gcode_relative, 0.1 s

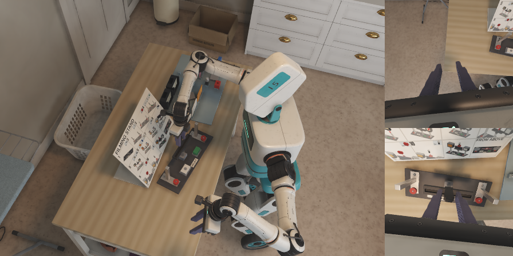R 441 -88 170, 0 0 -100, -55 -83 0, 36. L 429 428 381, 43 -8 -90, -20 -98 -1, 39. Base. Camera 507 923 1780, -7 -56 -83, -100 10 2

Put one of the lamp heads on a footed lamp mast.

T1 G91 G1 X0.0 Y0.0 Z7.0
